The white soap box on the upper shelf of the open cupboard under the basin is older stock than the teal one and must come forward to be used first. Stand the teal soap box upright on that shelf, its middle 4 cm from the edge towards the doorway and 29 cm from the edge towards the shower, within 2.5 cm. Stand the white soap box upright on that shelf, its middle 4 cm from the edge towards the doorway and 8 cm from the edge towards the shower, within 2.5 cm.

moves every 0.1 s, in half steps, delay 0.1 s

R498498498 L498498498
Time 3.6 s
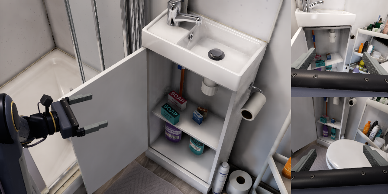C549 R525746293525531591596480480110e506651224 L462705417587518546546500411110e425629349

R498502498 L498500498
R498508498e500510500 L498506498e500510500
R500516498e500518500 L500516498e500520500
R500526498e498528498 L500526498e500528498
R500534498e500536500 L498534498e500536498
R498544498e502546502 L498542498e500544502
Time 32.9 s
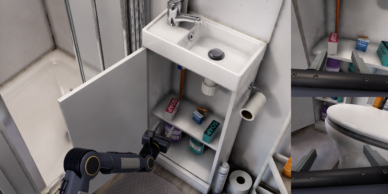C549 R525814293525532591596480480110e506719224 L519803472542518589590500457056e448738388

done
